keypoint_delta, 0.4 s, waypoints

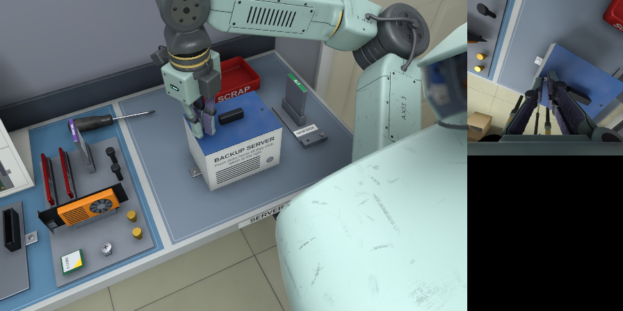R -82 478 474, 0 100 0, 61 1 79, 8. Camera 611, -3 77 64, 100 4 0

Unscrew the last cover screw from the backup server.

R501500505520500502481500498
